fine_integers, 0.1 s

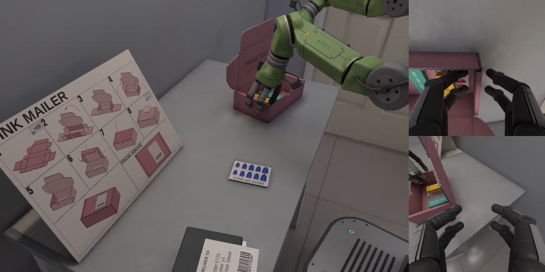R 620 -204 123, 32 72 -61, 91 -41 0, 53, tips 19 -35 147, 18 35 147, -18 35 147, -18 -34 147. L 496 111 53, 22 6 -97, 2 100 7, 32, tips 19 24 147, 18 -24 147, -18 -24 147, -18 24 146. Base. Camera 62 924 612, 50 -62 -60, -78 -63 0
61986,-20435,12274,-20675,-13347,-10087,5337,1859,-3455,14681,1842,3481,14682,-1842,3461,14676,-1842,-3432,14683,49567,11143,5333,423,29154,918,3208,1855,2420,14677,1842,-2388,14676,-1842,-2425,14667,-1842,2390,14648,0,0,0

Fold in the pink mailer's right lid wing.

62434,-20112,12767,-20679,-13344,-10083,5354,1859,-3478,14685,1842,3513,14686,-1842,3494,14680,-1842,-3460,14685,49611,11161,5267,421,29156,920,2269,1855,1920,14677,1842,-1949,14672,-1842,-1987,14664,-1842,1952,14644,5,0,0
